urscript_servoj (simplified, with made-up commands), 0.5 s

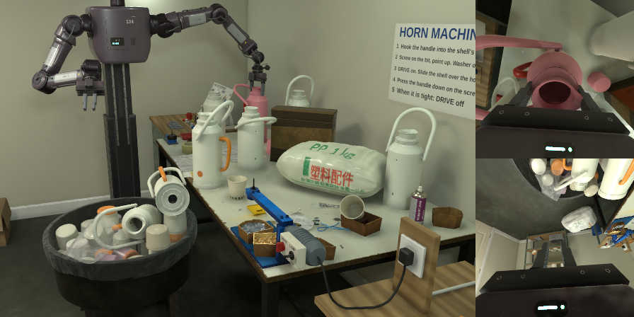R joints 1 33 -34 124 55 -76 5, 502 -247 366, 67 -23 -71, 31 95 -2, 24. L joints -29 108 -76 62 23 43 33, 94 778 298, 0 -1 -100, 98 22 0, 83. Torso joints 903. Base. Camera 2403 -522 712, -85 43 -30, 45 89 0
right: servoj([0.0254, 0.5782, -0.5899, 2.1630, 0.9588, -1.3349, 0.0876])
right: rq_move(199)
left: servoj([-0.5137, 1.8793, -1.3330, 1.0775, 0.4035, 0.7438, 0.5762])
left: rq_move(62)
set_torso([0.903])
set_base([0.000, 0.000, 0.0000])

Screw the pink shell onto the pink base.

right: servoj([0.0387, 0.5896, -0.6064, 2.1634, 0.9686, -1.3428, 0.0937])
left: servoj([-0.7907, 1.8781, -1.2202, 1.0375, 0.5938, 0.6984, -0.1941])
left: rq_move(85)
set_base([0.000, 0.000, 0.0001])
